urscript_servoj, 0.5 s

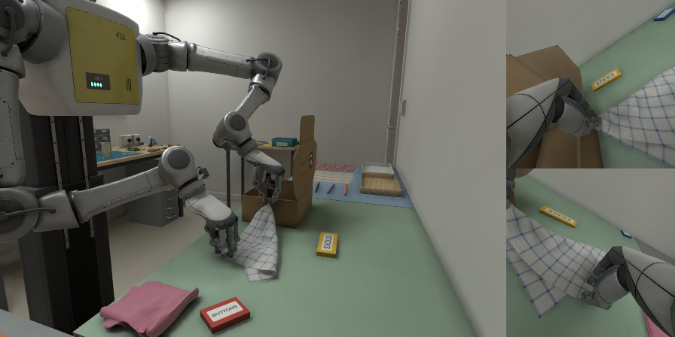R joints 6 12 -52 108 -20 -82 69, 483 -46 17, 3 10 -99, 98 -21 1, 8, tips 16 34 134, 17 69 136, 7 47 80, -11 44 71. L joints 75 47 -119 124 18 -74 133, 533 142 93, 0 0 -100, -98 -18 0, 0, tips 17 -43 133, 18 -58 134, 7 -49 67, -11 -46 60. Torso joints 812. Base. Camera 782 -637 344, -35 92 -19, 93 36 0
servoj([0.1122, 0.2110, -0.9013, 1.8869, -0.3478, -1.4360, 1.2008]) # right
rq_move(235) # right
set_thumb([0.016, 0.034, 0.134]) # right
set_index([0.017, 0.069, 0.136]) # right
set_middle([0.007, 0.047, 0.080]) # right
set_ring([-0.011, 0.044, 0.071]) # right
servoj([1.3156, 0.8141, -2.0818, 2.1618, 0.3069, -1.2977, 2.3223]) # left
rq_move(255) # left
set_thumb([0.017, -0.043, 0.133]) # left
set_index([0.018, -0.058, 0.134]) # left
set_middle([0.007, -0.049, 0.067]) # left
set_ring([-0.011, -0.046, 0.060]) # left
set_torso([0.812])
set_base([0.000, 0.000, 0.0000])

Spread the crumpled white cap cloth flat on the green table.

servoj([0.1124, 0.2107, -0.9007, 1.8808, -0.3441, -1.4334, 1.2013]) # right
rq_move(254) # right
set_thumb([0.019, 0.061, 0.125]) # right
set_index([0.021, 0.046, 0.126]) # right
set_middle([0.007, 0.047, 0.078]) # right
set_ring([-0.011, 0.044, 0.069]) # right
servoj([1.3161, 0.8140, -2.0814, 2.1601, 0.3085, -1.2958, 2.3212]) # left
set_thumb([0.022, -0.083, 0.110]) # left
set_index([0.027, -0.020, 0.109]) # left
set_middle([0.007, -0.048, 0.068]) # left
set_ring([-0.011, -0.045, 0.061]) # left
set_base([0.000, 0.000, -0.0002])
